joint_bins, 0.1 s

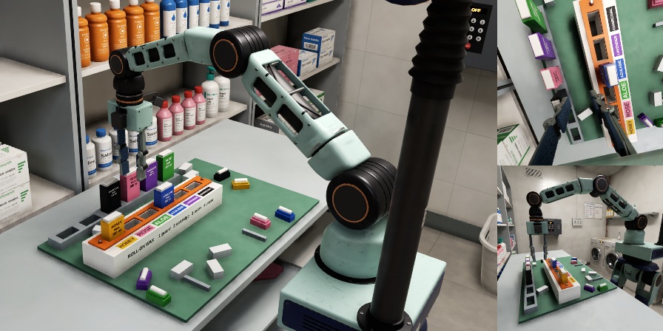R joints 8 53 0 59 0 69 82, 666 -93 161, -1 -1 -100, -100 0 1, 43. Torso joints 436. Base. Camera -256 915 847, 45 -78 -44, -85 -53 6

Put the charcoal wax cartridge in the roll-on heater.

126 143 128 100 128 141 130 80 128 128 128 128
